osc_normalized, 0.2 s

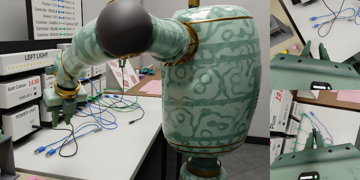R 559 -380 236, 31 -42 -85, -82 -58 -2, 11. L 366 354 160, 44 -25 -86, -49 -87 0, 28. Base. Camera -165 936 425, 43 -88 -22, -90 -44 0

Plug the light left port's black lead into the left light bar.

[-0.004, 0.256, 0.140, 0.000, 0.004, 0.212, 1.00, 0.000, 0.000, 0.000, 0.000, 0.000, 0.000, 0.48, 0.000, 0.000, 0.000]
